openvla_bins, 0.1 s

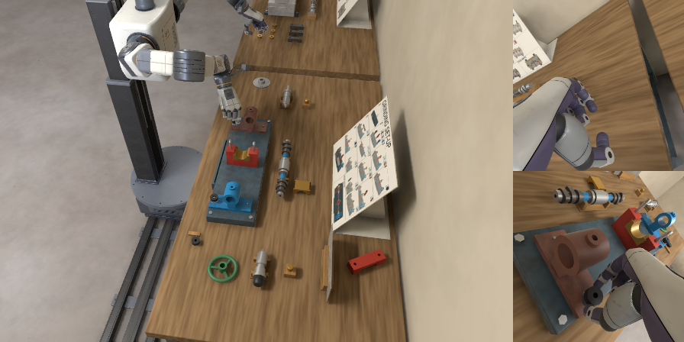R -87 -206 1649, 0 68 74, 39 68 -62, 16, tips 15 25 125, 16 66 126, 7 45 65, -10 42 57, -22 42 52. L -3 -657 1980, 0 68 73, -98 15 -14, 19, tips 17 -23 107, 17 -71 108, 6 -43 75, -10 -40 66, -21 -39 59. Base. Camera 1145, 0 -68 -74

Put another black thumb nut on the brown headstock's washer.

128 128 128 128 128 128 39 122 130 128 132 125 128 128 128 128 128 128 128 129 128 129 128 128 128 128 128 128 51 128 128 128 128 128 128 128 128 128 128 128 128 128 128 128 128 128 128
